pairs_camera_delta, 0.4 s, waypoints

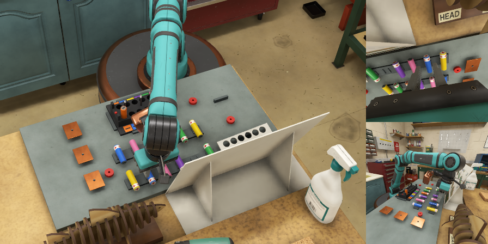R -84 135 1604, -14 48 87, -89 32 -32, 29. Base. Camera 1411, 5 -64 -77

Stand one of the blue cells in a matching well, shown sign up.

position x=+1 y=+31 z=+27 rotation rx=+0.2 ry=+0.8 rz=+1.0 | base forward=+0 left=+0 turn_left=+0.0
